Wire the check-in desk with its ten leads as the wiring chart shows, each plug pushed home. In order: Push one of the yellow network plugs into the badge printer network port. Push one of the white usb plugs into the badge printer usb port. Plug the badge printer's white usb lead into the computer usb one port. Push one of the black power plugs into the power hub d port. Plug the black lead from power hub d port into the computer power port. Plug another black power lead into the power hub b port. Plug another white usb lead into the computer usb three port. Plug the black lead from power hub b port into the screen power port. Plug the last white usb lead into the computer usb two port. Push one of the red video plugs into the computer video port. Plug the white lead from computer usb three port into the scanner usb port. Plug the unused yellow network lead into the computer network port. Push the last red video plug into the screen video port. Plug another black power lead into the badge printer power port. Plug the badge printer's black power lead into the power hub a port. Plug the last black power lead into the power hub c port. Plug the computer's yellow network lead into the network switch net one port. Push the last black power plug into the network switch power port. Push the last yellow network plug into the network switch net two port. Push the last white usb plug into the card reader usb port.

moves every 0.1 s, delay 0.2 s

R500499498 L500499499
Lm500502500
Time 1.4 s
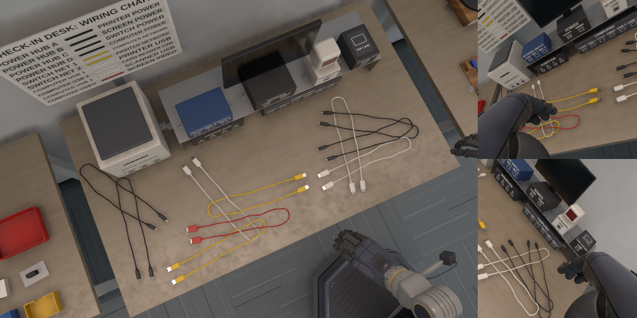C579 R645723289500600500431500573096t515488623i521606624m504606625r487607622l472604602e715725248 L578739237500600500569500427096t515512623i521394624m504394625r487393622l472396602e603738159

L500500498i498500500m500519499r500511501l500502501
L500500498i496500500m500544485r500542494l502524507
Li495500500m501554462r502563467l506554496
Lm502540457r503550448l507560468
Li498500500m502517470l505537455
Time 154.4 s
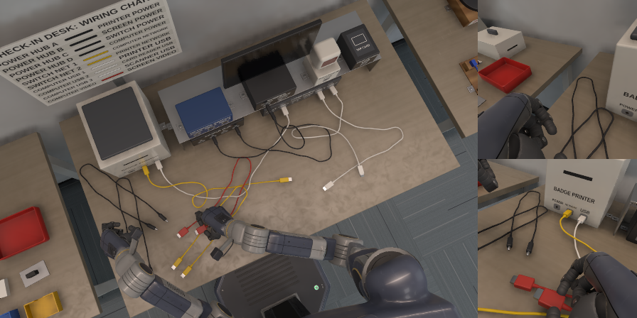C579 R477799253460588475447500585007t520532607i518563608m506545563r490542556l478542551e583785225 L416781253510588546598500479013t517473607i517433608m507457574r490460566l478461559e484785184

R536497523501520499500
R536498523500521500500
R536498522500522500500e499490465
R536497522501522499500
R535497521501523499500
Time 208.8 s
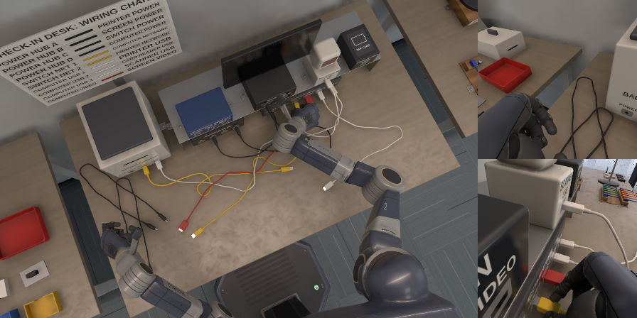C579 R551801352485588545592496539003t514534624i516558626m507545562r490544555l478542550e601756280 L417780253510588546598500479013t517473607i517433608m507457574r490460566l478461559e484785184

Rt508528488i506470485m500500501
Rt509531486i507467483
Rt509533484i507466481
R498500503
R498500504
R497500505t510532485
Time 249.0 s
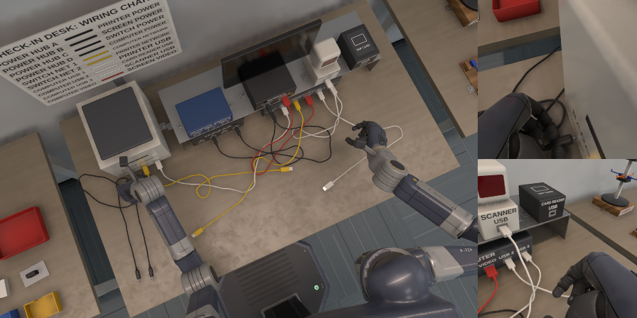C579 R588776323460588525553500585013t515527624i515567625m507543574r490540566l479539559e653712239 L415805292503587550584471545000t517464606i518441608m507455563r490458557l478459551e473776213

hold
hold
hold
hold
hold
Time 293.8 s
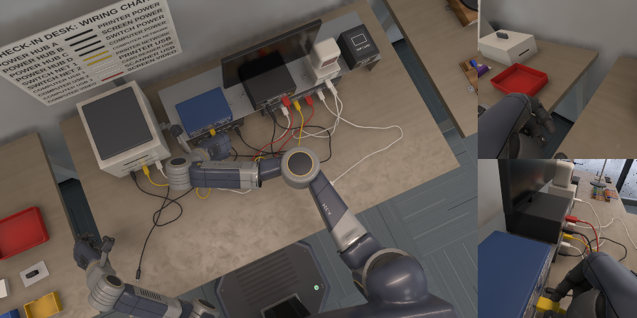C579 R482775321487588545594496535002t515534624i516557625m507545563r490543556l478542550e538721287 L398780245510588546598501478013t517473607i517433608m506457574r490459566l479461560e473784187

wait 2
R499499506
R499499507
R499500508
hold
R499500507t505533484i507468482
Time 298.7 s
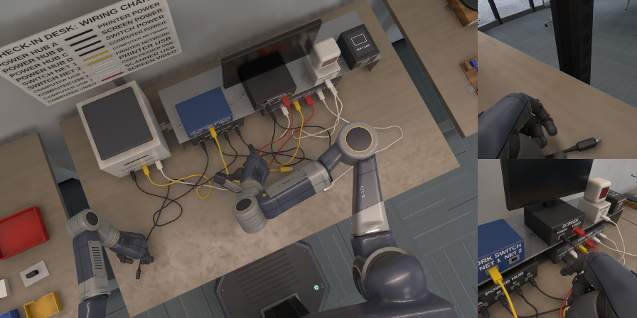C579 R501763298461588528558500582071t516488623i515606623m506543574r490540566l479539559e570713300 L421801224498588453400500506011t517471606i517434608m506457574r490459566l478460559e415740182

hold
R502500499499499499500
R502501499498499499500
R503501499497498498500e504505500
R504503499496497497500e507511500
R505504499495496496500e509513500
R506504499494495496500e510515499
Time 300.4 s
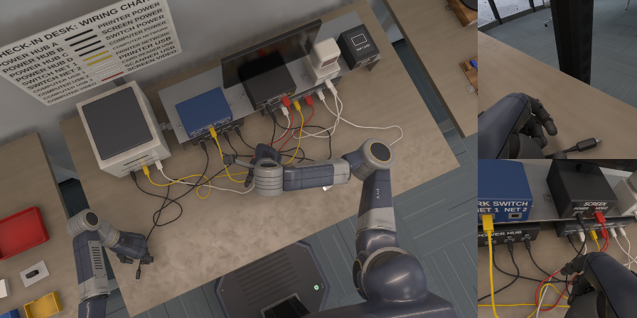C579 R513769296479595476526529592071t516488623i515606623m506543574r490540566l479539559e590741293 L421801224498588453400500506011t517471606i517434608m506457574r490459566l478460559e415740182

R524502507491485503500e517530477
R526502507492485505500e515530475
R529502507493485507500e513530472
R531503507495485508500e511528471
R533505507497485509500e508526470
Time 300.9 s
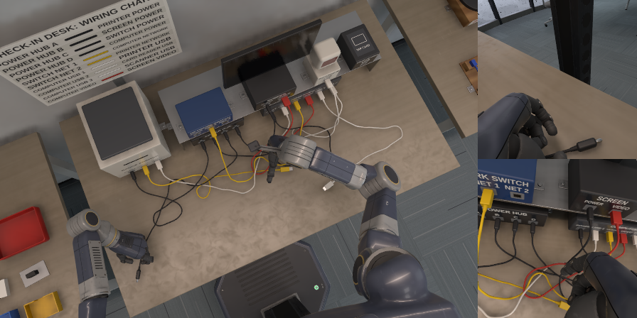C579 R526770300481587454496546589071t516488623i515606623m506543574r490540566l479539559e599758279 L422801224498588453400500506011t517471606i517434608m506457574r490459566l478460559e415740182

R535507506498486509500e505525468
R537508505500487510500e502523468
R537509503502488510500e499521468
R537510501504490510500e497519469
R537512499505491510500e495517469
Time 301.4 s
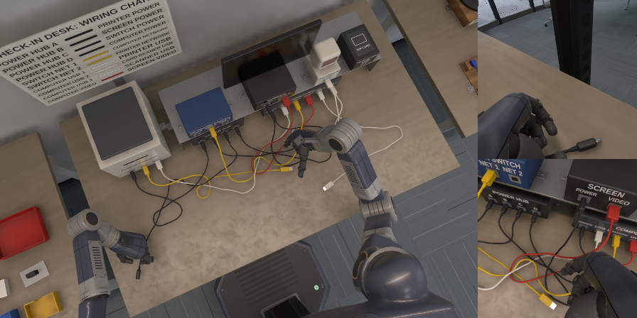C579 R546774303478582447466544583071t516488623i515606623m506543574r490540566l479539559e601772261 L422801224498588453400500506011t517471606i517434608m506457574r490459566l478460559e415740182

R537513496506491509500e492515471
R535514494507492508500e490513473
R533515492508494508500e490512474
R530515491509495507500e489510476
R528514490509496506500e488508479
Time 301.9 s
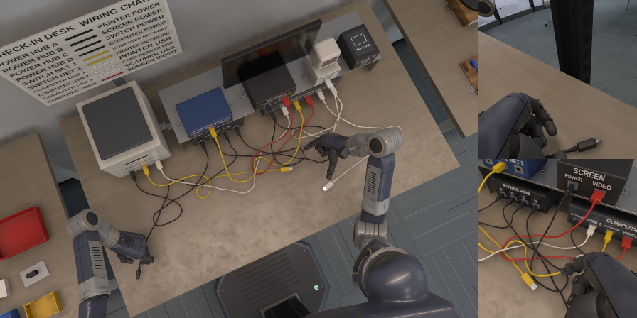C579 R565782301470583454447526581071t516488623i515606623m506543574r490540566l479539559e597780244 L422801224498588453400500506011t517471606i517434608m506457574r490459566l478460559e415740182

R525513489508497505500e488506482
R522513489507497504500e488504484
R519512489507498503500e489503486
R516511489506498502500e490503488
R513509490506499502500
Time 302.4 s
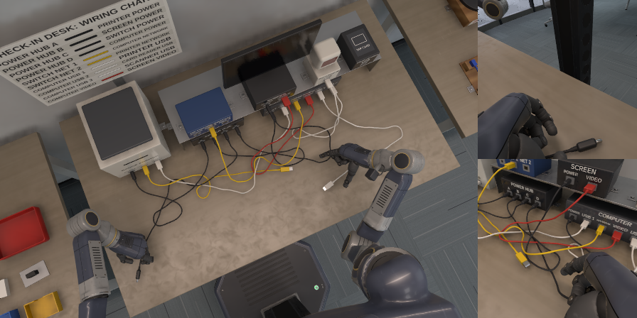C579 R578790296464587465441508581071t516488623i515606623m506543574r490540566l479539559e590783234 L422801224498588453400500506011t517471606i517434608m506457574r490459566l478460559e415740182

R511508492505499501500
R508506494503499501500
R505504495502500501500
R503502497501500500500
hold
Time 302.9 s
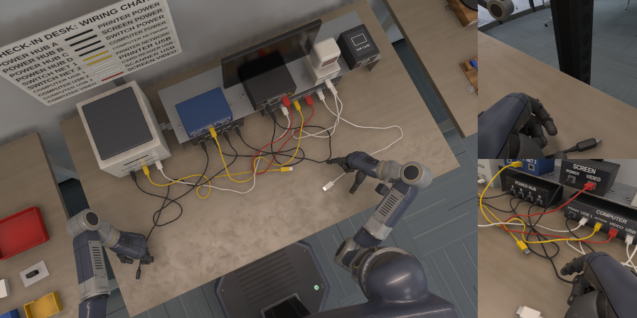C579 R583794292462588472440500580071t516488623i515606623m506543574r490540566l479539559e586784230 L422801224498588453400500506011t517471606i517434608m506457574r490459566l478460559e415740182

hold
hold
hold
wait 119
L500501493500501500500e498496496
L500503486500502500500e496491491
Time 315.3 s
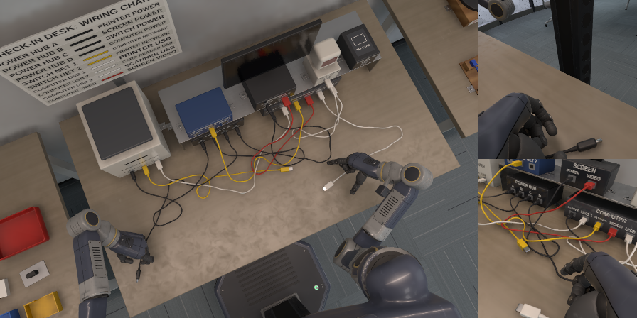C579 R583794292463588472440500580071t516488623i515606623m506543574r490540566l479539559e586784230 L422801224498588453400500506011t517471606i517434608m506457574r490459566l478460559e415740182

L500505482500503500500e495488489
L500508482500503500500e496489491
L500512487500502500500e497491497
L500515493500501500500e498494503
L500512498e500499503
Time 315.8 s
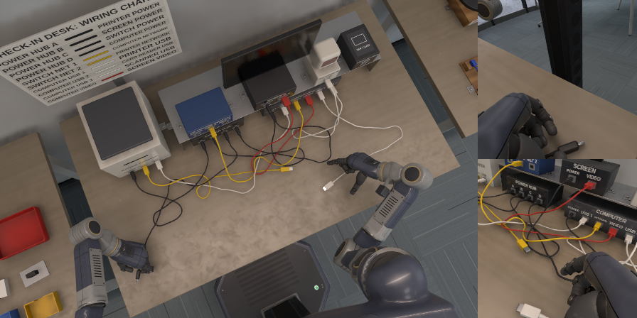C579 R583794292463588472440500580071t516488623i515606623m506543574r490540566l479539559e586784230 L421805216495588453401500510011t517471606i517434608m506457574r490459566l478460559e413735178

L500507499e500501504
L501503499e500501502
hold
Lt500496500i500505500
Lt500495500i501505500
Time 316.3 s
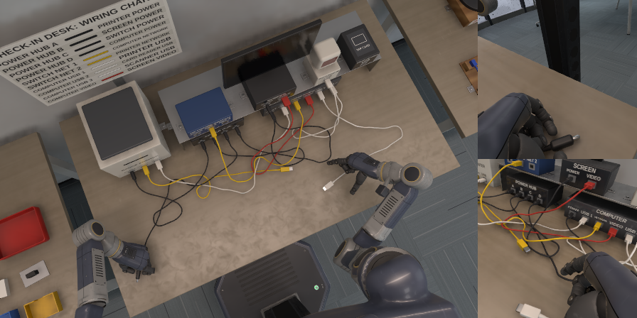C579 R583794292463588472440500580071t516488623i515606623m506543574r490540566l479539559e586784230 L421809215495588453401500510011t517471606i517434608m506457574r490459566l478460559e413735179

Li501506500
Li501506500
Lt500499500i500505500
Lt500499500
Lt501493495i502509494m500500498r500500499l501500499
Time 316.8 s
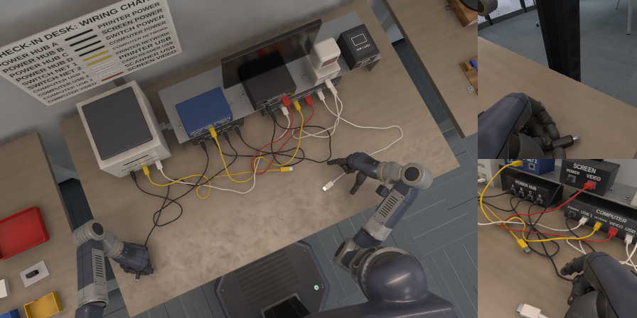C579 R583794292463588472440500580071t516488623i515606623m506543574r490540566l479539559e586784230 L421809215495588453401500510002t517467607i518442609m506457574r490459566l478460559e413735179

Lt502482489i504518487m500500497r500500497l501500497
Lt504475482i506524480m500500497
Lt504475484m500500497r500500497l500500497
Lt504474482i506526480m500500497r500500497l500500498
Li506526479m500500497l500500498
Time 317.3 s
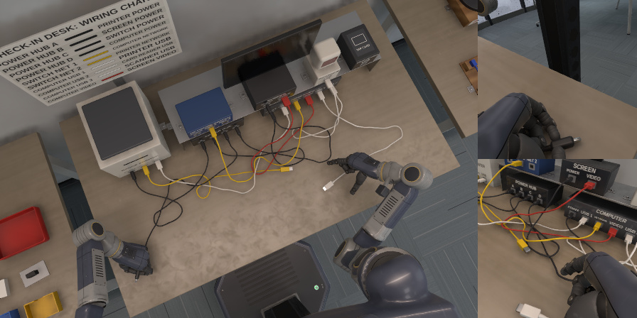C579 R583794292463588472440500580071t516488623i515606623m506543574r490540566l479539559e586784230 L421809215495588453401500510001t518465606i519443608m506457571r490459562l479460556e413735179

Lt504474481m500500497r500500497l501499498
hold
Lm500500497r500499497l500499498
hold
Lm500500497l500500498
Lm500499498r499499498l500499498
hold
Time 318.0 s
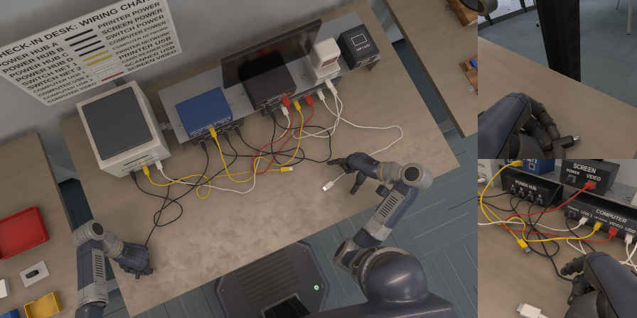C579 R583794292463588472440500580071t516488623i515606623m506543574r490540566l479539559e586784230 L421809215495588453401500510000t518465606i519443609m506456564r490459557l479459552e413735179

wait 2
Rt500508501i500490502 L501493500
Rt500515501i500482499 L502484501
Rt499515498i499484496 L511473508501494500500e494481497
Rt499512493i500487487 L522466517500486500500e494479497
Rt500512486i501488485 L532474525500480500500e498493498
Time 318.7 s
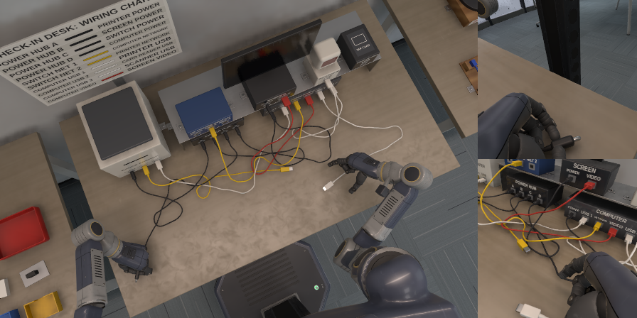C579 R583794292463588472440500580052t516500624i515591624m506543574r490540566l479539559e586784230 L422804216496588453400500509001t518465606i519443609m506456563r490458556l478458551e412731178

Rt501510485i502489489 L539487531500477500500e502506498
Rt501511489i501490495 L540493532500474500500e503510497
Rt501511495i501491499 L539494532500473499500e505515493
Rt501510499i501495500 L537493531501471499500
Rt500502500i500497500 L536494529501470500500
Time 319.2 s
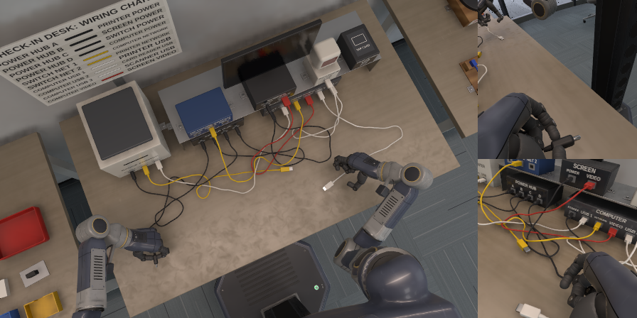C579 R583794292463588471440500580024t516518607i517572608m506543574r490540566l479539559e586784230 L441794232515588455405499468001t518465606i519443609m506456563r490458556l478458551e412732176

Rt500499500i500499500 L536494528501469500500
Rt500499500 L535494529501468500500e505508486
Rt500500499i500498499 L533494529501468500500e503503490
Rt500505498i501494498m500500498r500501498l500500499 L526494529501468500500
Rt500502499i500498499m500501500r500501500l501500500 L504493528501467500500
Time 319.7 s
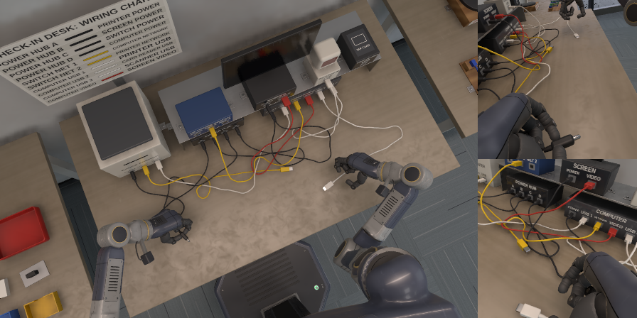C579 R583794292463588472440500580017t517523607i517568608m506543574r490540566l479539559e586784230 L462791249537588471438500421001t518465606i519443609m506456563r490458556l478458551e415737169

Rt501506499i501496499m500500499r500500498l500500499 L481493525501467500500
Rt500500501i499503501m500500502r500500501l500500501 L466494520501467500500e499489484
Rm500500501 L461495515501467500500
Rt500498501 L460495513500467501500
L461495513500467500500
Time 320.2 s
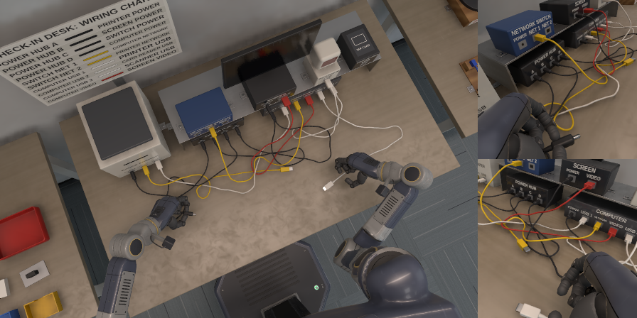C579 R583794292463588471440500580011t517528606i518565607m506543574r490540565l479539559e586784230 L456788264547588498496500400001t519465606i519443609m506456563r490458556l478458551e415733162

L461495513501467500500
L461495513500467500500
L461494514500467500500
L464495516500467501500
L485494520499467501500
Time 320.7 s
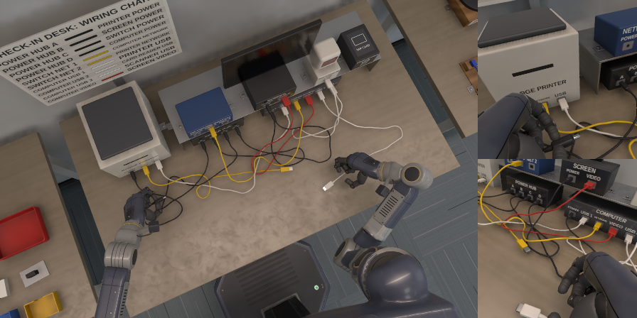C579 R583794292463588472440500580014t517526606i517567608m506544574r490541566l479539560e586784230 L434785273540588526556500417001t519465606i519443609m506456563r490458556l478458551e416735160

L509493523499467501500
L528494521500468501500e511531556
L541495518500468501500t502475481i506526477m500499499r500499500e514524567
L547495516500468501500e521519576
L549496515500469500500e526509581
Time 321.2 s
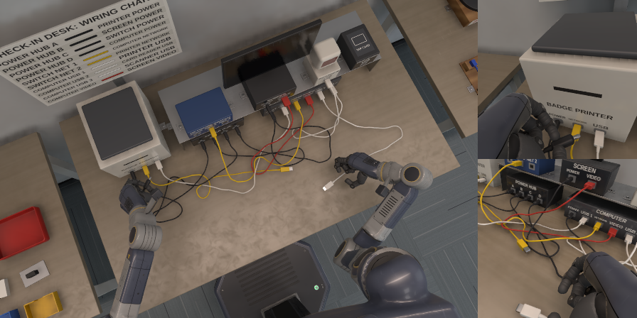C579 R583794292463588472440500580014t517526606i517567608m506544574r490541566l479539560e586784230 L434782285517588544593500464001t519465606i519443609m506455563r490458556l478458551e422752185

L550496515499471500500e534502581
L550496516499473500500e540494576
L546497514499478500500e526463571
L538496511499483500500e515436564
L531495511500484500500e522439553
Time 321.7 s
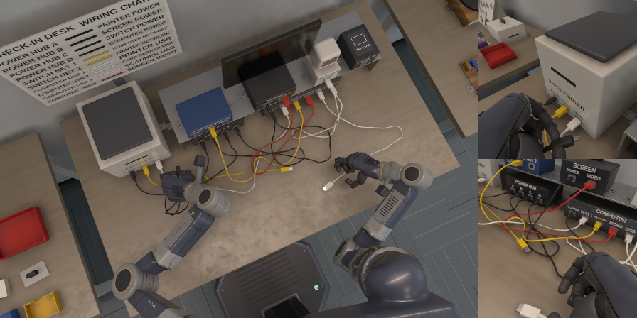C579 R583794292463588471440500580014t517526606i517567608m506544574r490541566l479539560e586784230 L460780294492588547598499517001t518465606i519443609m506455562r490457556l478458551e438747226

L527497522500486500500e536464541
L523500533499488500500e544485531
L512501530499493499500e532494518
L499502519e513496507
R499499498 L494501508
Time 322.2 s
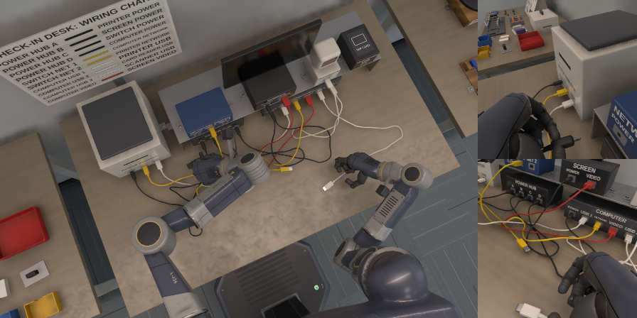C579 R583794292463588472440500580014t517526606i517567608m506544574r490541566l479539560e586784230 L475779307479588543590501543001t518465606i519443609m506455562r490457556l478458551e455729247

L497500501
hold
hold
hold
hold
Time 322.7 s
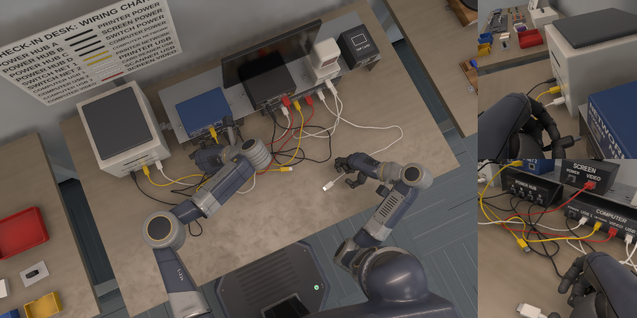C579 R583794292463588471440500580014t517526606i517567608m506544574r490541566l479539560e586784230 L473779311480588543590500543001t518465606i519443609m506455562r490457556l478458551e456729247

L498500498
R498499498 L497500498
hold
R499499499
hold
